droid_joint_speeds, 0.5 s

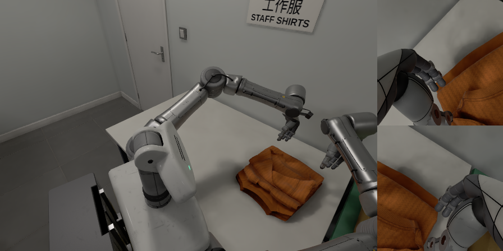R joints 88 42 -63 79 83 -93 52, 733 -130 174, -41 -1 -91, 91 4 -41, 46, tips 13 19 134, 25 82 135, 6 81 135, -11 82 131. L joints 110 38 -100 77 107 -71 60, 726 65 174, -41 -1 -91, -91 -4 41, 45, tips 14 -20 134, 25 -81 135, 6 -81 135, -11 -82 131. Torso joints 587. Base. Camera -3 -257 792, 40 67 -63, 85 -53 -2

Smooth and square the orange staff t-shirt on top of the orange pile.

[0.00, -0.19, -0.06, -0.38, -0.02, 0.05, -0.21, 0.57, 0.002, -0.014, 0.003, 0.001, 0.006, 0.003, 0.000, 0.004, 0.002, 0.000, 0.000, 0.000, -0.11, -0.18, -0.01, -0.34, 0.06, -0.03, -0.16, 0.56, 0.001, 0.013, 0.002, 0.000, -0.004, 0.000, 0.000, -0.004, 0.001, 0.000, 0.000, 0.000, 0.001, 0.000, 0.000, 0.000]
